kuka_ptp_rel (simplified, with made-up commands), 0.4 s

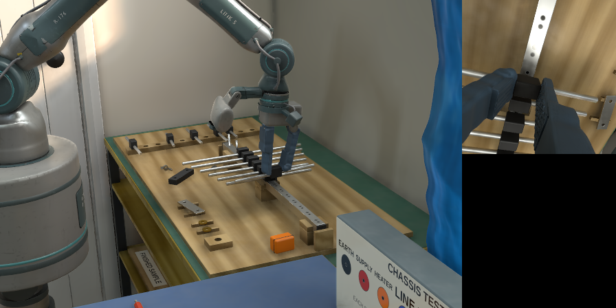R joints 18 43 90 -4 52 -112, 584 -189 104, -11 -2 -99, -99 -12 11, 26. Torso joints 147. Base. Camera 177 -1748 707, 19 92 -33, 97 -22 -5

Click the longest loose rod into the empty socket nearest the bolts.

PTP_REL {A1 0.06, A2 1.95, A3 -0.09, A4 -0.19, A5 -1.31, A6 0.14}
GRIP(17.6)
